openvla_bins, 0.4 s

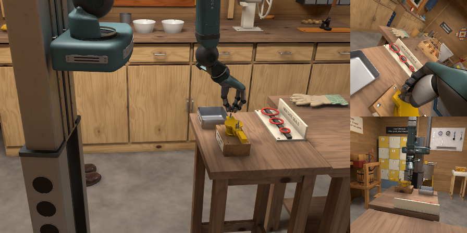R 202 -31 1345, -2 91 42, 95 -11 28, 5, tips 15 35 124, 21 55 125, 4 56 125. Base. Camera 667, 3 -91 -42

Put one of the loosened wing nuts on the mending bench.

150 125 153 129 120 124 0 128 128 128 128 128 128 128 128 128 128 128 128
